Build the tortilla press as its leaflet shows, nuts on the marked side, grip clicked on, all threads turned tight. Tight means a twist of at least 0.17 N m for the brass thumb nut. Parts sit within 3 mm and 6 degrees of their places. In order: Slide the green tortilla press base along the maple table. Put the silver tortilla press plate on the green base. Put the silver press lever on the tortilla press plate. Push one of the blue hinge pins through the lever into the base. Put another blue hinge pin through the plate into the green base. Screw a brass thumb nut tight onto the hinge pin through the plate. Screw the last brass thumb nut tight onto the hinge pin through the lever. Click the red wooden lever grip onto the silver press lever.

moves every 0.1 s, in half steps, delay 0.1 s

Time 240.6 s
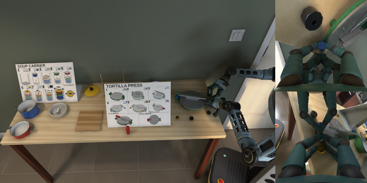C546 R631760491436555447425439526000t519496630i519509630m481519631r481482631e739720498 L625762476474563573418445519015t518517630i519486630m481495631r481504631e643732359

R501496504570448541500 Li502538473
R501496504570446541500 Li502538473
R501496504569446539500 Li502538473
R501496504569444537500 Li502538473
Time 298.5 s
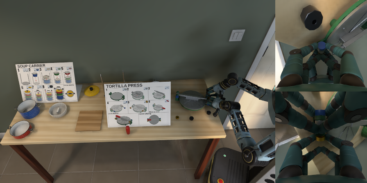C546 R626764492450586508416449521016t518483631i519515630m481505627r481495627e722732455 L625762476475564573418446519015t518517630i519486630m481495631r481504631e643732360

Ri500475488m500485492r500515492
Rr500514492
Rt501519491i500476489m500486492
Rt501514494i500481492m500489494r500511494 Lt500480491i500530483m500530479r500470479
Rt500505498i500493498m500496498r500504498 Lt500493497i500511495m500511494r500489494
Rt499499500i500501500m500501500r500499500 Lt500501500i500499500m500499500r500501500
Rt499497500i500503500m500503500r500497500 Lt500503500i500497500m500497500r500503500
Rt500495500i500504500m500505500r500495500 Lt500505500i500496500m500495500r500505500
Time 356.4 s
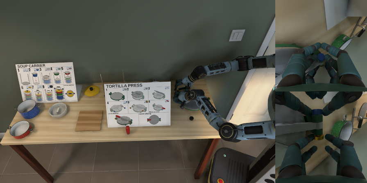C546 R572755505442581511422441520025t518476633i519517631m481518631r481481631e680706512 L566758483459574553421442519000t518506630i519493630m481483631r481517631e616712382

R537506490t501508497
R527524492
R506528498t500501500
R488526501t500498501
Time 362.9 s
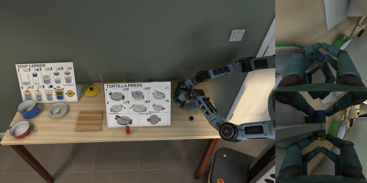C546 R573757505431571514431430518017t519484630i519517630m481505626r481495627e685709513 L566758483459574553421442519000t518506630i519493630m481483631r481517631e616712382

R498494499490500459500t500520491m500480488
R498494499490500457500
R498496499490500457500i500468482m500481488r500519488
R498496499489500460500t500519492i500468483r500519489
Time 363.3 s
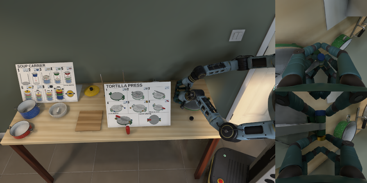C546 R573757505448585509418448521017t519484630i519517630m481505627r481494627e677704511 L566758483459574553421442519000t518506630i519493630m481483631r481517631e616712382

R498496499490500465500i500469483m500482489r500518489
R499496498492500471500
hold
hold
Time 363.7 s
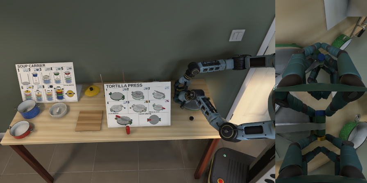C546 R572757505466594504409466523017t519484630i519517630m481505627r481494627e668699507 L566758483459574553421442519000t518506630i519493630m481483631r481517631e616712382

Rt500517494i500472487m500485492r500515492
Rt500510497i500481492m500494497r500506497
Rt500508498i500485494m500497499r500502499
Rt500508498m500497499
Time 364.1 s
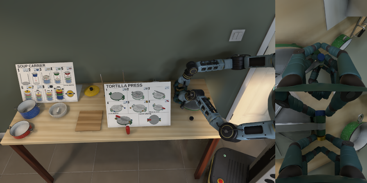C546 R572757505470595503407470524018t519483630i519517631m481505627r481494627e666698505 L566758483459574553421442519000t518506630i519493630m481483631r481517631e616712382

Rt500508498i500486495m500498499
Rt500504499i500493498m500499499r500502499
Rt500500499i500501500m500500499r500501500
Rt500498500i500502500m500502500r500498500
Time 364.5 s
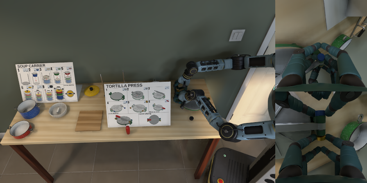C546 R572756505470595503408470524020t519482631i519518631m481506628r481493627e666698505 L566758483459574553421442519000t518506630i519493630m481483631r481517631e616712382

R501498498t500497500i500503500m500502500r500497500
Rt500498500
hold
R504498499501500504500t500501500i500499500m500507502r500494502
R504498499503500512500t500501500i500499500m500510502r500492502
R506500498507500525500m500510503r500492503e539516528
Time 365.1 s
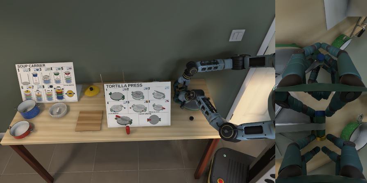C546 R572756505470595503408470524026t519479631i519521631m481509628r481489628e666698506 L566758483459574553421442519000t518506630i519493630m481483631r481517631e616712382

R506500498511500538500m500507502r500494502
R507502496514500548500t500500501
R507502496513500553500i500501500
R507502494513500554500
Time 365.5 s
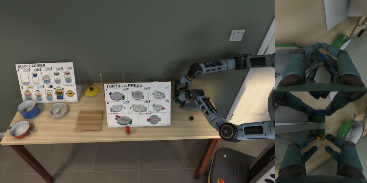C546 R573757505454589508414454522024t519480631i519520631m481518631r481482630e674702511 L566758483459574553421442519000t518506630i519493630m481483631r481517631e616712382

R507502496513500554500m500501500r500499500
R507502494512498549500
R507500494510498541500t500500499
R505500495506498529500
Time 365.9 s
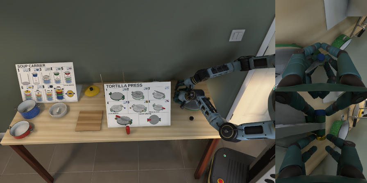C546 R573757505431571514431430518025t519480632i519521631m481519631r481481631e685708513 L566758483459574553421442519000t518506630i519493630m481483631r481517631e616712382

hold
hold
hold
hold
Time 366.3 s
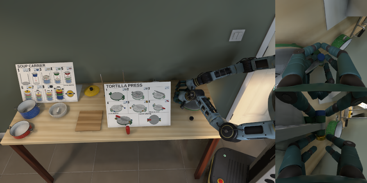C546 R573757505423562515440422516026t519479631i519521631m481520631r481480631e689711513 L566758483459574553421442519000t518506630i519493630m481483631r481517631e616712382

hold
Rt500504500i500495500m500496500r500504500
hold
R501498498499500498500t500499500i500495500
Ri500500499m500496501r500504501
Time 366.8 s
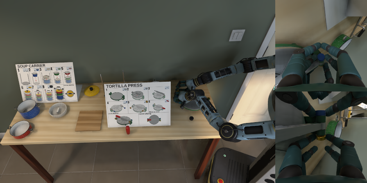C546 R573757505423562515440421516022t519481631i519519631m481517631r481483631e690711513 L566758483459574553421442519000t518506630i519493630m481483631r481517631e616712382

R499498498499500496500m500496501r500504501
R499500498501500496500t500507498i500490496m500493497r500507497
R499498498499500490500t500518493i500473488m500478488r500522488
R499498498498500484500t500526488i500463479m500468479r500532479
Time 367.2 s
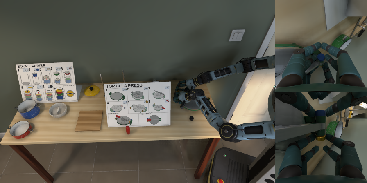C546 R573757505424563515439423516021t519481630i519518630m481512630r481488630e689710513 L566758483459574553421442519000t518506630i519493630m481483631r481517631e616712382

R499496498493500477500i500463479r500527482
R500496500491500469500t500525489i500463478
R499494498490500463500t500524488i500463477
R499494498490500459500t500527487i500460474m500473480r500527481
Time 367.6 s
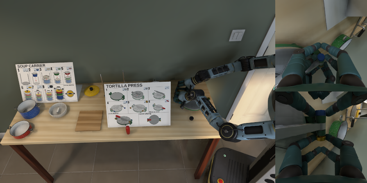C546 R573757505433573513429432518017t519483630i519516630m481505627r481495627e685708514 L566758483459574553421442519000t518506630i519493630m481483631r481517631e616712382

R499494498490500457500
R498494499490500457500i500461474
R498494499490500457500
R498494499489500460500
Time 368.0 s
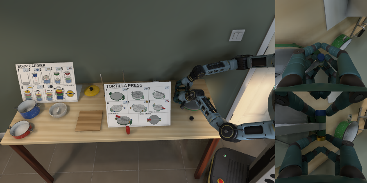C546 R573757505451587509416450522017t519483630i519516630m481505627r481495627e677703512 L566758483459574553421442519000t518506630i519493630m481483631r481517631e616712382

R499494498490500465500
R499494498492500473500
R501496498495500483500
hold
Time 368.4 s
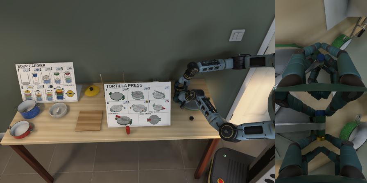C546 R572757505468595504408468524017t518483630i519516630m481505627r481495627e668699507 L566758483459574553421442519000t518506630i519493630m481483631r481517631e616712382

hold
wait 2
Rt500524489i500464478m500475483r500524483
Rt500511496i500482493m500488494r500512494
R503496497t500499500i500501500m500501500r500499500
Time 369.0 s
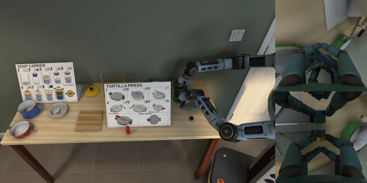C546 R572757505470595503408470524017t518483630i519516630m481505627r481495627e666698506 L566758483459574553421442519000t518506630i519493630m481483631r481517631e616712382

Rt500498500i500503500m500503500r500497500
Rt500498500
hold
hold
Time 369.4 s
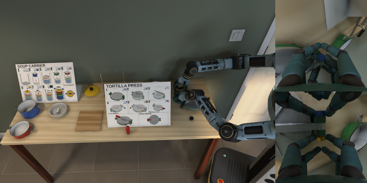C546 R573756505470595503408470524023t518480630i519519630m481508627r481492627e666698506 L566758483459574553421442519000t518506630i519493630m481483631r481517631e616712382

R502498499502500506500t500501500
R504498499504500513500t500502500
R504500499508500527500
R506502498511500538500t500502500e558526536
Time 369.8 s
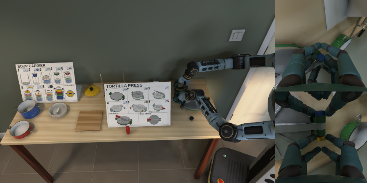C546 R573756505467594504409467524022t518481630i519519630m481508627r481492627e667698507 L566758483459574553421442519000t518506630i519493630m481483631r481517631e616712382

R508502498514500548500t500502499i500499500
R507502496513500553500
R507502496513500554500t500503499
R505502495513500554500
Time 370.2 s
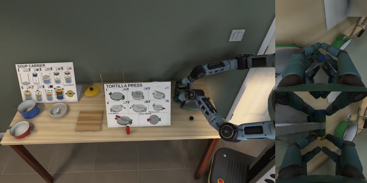C546 R573757505445583511420444521023t518481630i519520631m481508627r481492627e677703513 L566758483459574553421442519000t518506630i519493630m481483631r481517631e616712382

R505502495512498549500i500498499
R505500495510498541500
R505500495506498529500i500497499
Rt500503499
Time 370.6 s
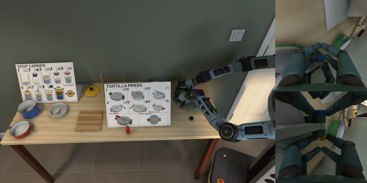C546 R573757505426565515437424516021t518482630i519519630m481508627r481492627e687708514 L566758483459574553421442519000t518506630i519493630m481483631r481517631e616712382

hold
hold
Rt500502500
hold
Ri500497499
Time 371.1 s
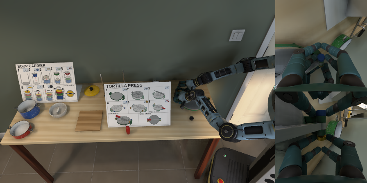C546 R573757505422561515441421516021t518483630i519519630m481508627r481492627e689710514 L566758483459574553421442519000t518506630i519493630m481483631r481517631e616712382

Ri500495499m500503503r500497503
R501498498499500498500t500512495i500479492m500487495r500512495
Rt500522489i500466481m500474484r500526484
R501498498501500496500t500526486i500462476m500469478r500531478
Rt500526487i500462476m500471479
hold
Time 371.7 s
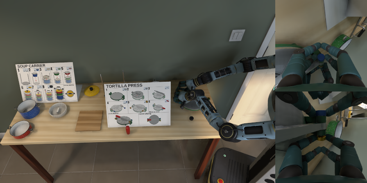C546 R573757505423562515440422516017t518484629i519517630m481505627r481495627e689710514 L566758483459574553421442519000t518506630i519493630m481483631r481517631e616712382

R499496498498500494500i500462475
R499496498497500488500t500524488
R499496498495500481500
R499496498492500473500
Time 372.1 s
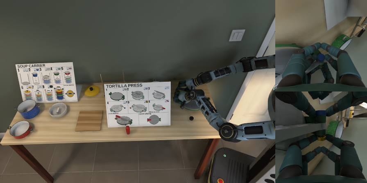C546 R573757505425565515437424516016t518485629i519517630m481505627r481495627e688709514 L566758483459574553421442519000t518506630i519493630m481483631r481517631e616712382

R498496499490500465500
R498494499491500461500
R498494499490500459500
R498494499490500457500
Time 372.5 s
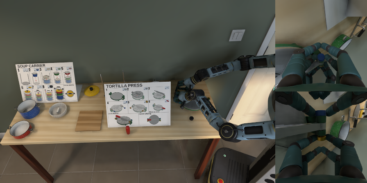C546 R573757505436576512426435519016t518485629i519517630m481505627r481495627e682706514 L566758483459574553421442519000t518506630i519493630m481483631r481517631e616712382

R498494499490500457500
R498494499488500458500
R498496499489500462500
R499496498491500467500
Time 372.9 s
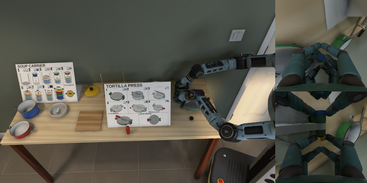C546 R573757505455589507413455522016t518485629i519517630m481505627r481495627e673701511 L566758483459574553421442519000t518506630i519493630m481483631r481517631e616712382

R499496498495500474500
hold
hold
hold
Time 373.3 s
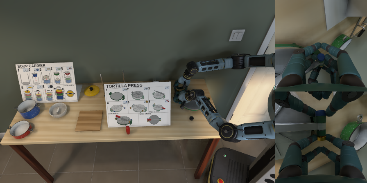C546 R573757505470595503408470523016t518485629i519517630m481505627r481495627e666697507 L566758483459574553421442519000t518506630i519493630m481483631r481517631e616712382

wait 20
Rt501524488i499461474
hold
Rt501521491i499466480m500475483r500524484
Rt500509497i500484494m500489494r500511494
Rt499499500i500501500m500501500r500499500
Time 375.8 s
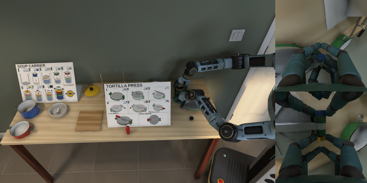C546 R573757505471596504407471523017t519484629i519517630m481505627r481495627e665697506 L566758483459574553421442519000t518506630i519493630m481483631r481517631e616712382

Rt499498500i500503500m500502500r500498500
Ri500502500
hold
hold
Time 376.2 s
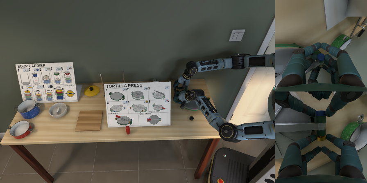C546 R572757505471596503407471523022t518482630i519520630m481508628r481493627e665697506 L566758483459574553421442519000t518506630i519493630m481483631r481517631e616712382

hold
hold
Rt500501499
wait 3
R504498499502500508500
R504498499505500517500
R506500498507500531500e549520534
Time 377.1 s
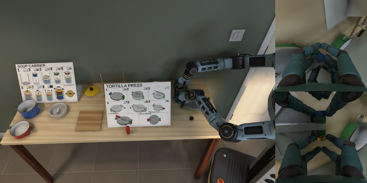C546 R573757505469595504408469523022t518482629i519520630m481508627r481493627e666697506 L566758483459574553421442519000t518506630i519493630m481483631r481517631e616712382

R506502498510502543500
R507502496512500551500t501501500i500499500
R507502496513500554500i500498500
R507502494513500554500
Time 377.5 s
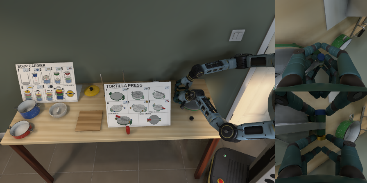C546 R573757505449586510417448521022t518482629i519520630m481508627r481493627e674701512 L566758483459574553421442519000t518506630i519493630m481483631r481517631e616712382

R505502495513500554500t500501500
R505502495511498547500
R505502495508498537500i500498499
R503500495505498526500i500497499
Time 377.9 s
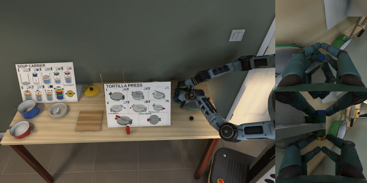C546 R573757505428568515434427517023t519481629i519520631m481508627r481493627e685707515 L566758483459574553421442519000t518506630i519493630m481483631r481517631e616712382

R503500495504500513500
R501498498t499502500i500496499
R501498498
hold
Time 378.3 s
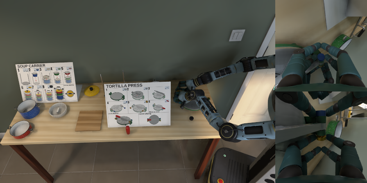C546 R573757505423562516440421515022t518481629i519519631m481508627r481493627e689710514 L566758483459574553421442519000t518506630i519493630m481483631r481517631e616712382

Rt500502499i500496498
hold
Rt501498501i500499500m500507503r500492504
Rt501509498i500483494m500491497r500508497
R501498498499500498500t501519493i500469485m500476487r500523487
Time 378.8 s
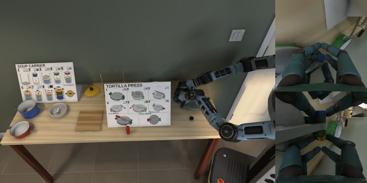C546 R573757505423562516440421515023t518481630i519519630m481510628r481490628e689710514 L566758483459574553421442519000t518506630i519493630m481483631r481517631e616712382

Rt500526487i500461476m500466476r500534476
R501498498499500496500m500471479r500529479
Rt500526487i500462476m500471478r500530478
R501498498499500496500
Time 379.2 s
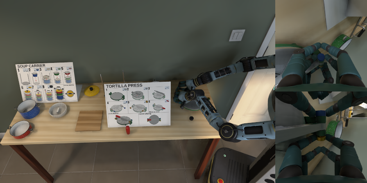C546 R573757505424563515439422516017t518484629i519516630m481504627r481495627e689709514 L566758483459574553421442519000t518506630i519493630m481483631r481517631e616712382

R500498500497500490500
R500498500496500485500i500461475
R498496501495500474500
R499496498493500467500
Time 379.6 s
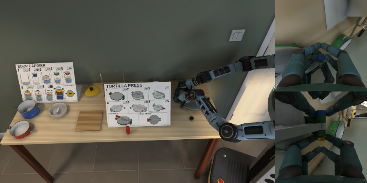C546 R573757505427567514435426517017t519484629i519517630m481505627r481495627e687708514 L566758483459574553421442519000t518506630i519493630m481483631r481517631e616712382

R498494499491500461500
R498494499489500460500
R498494499488500458500
R498496499488500458500
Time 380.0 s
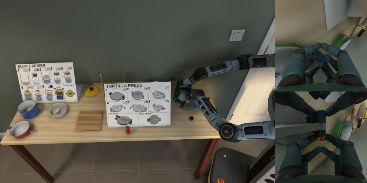C546 R573757505442581511422441520017t519484629i519517630m481505627r481495627e681704514 L566758483459574553421442519000t518506630i519493630m481483631r481517631e616712382

R498496499490500457500
R498496499490500459500
R498496499492500465500
R499496498492500473500
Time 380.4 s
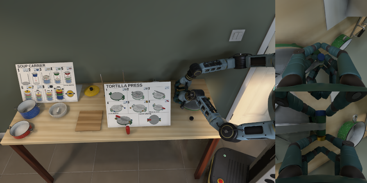C546 R573757505461592506411461523017t519484629i519517630m481505627r481495627e671700510 L566758483459574553421442519000t518506630i519493630m481483631r481517631e616712382

R499496498495500483500
R501498498
Rt500524488i501461474
Ri501461475
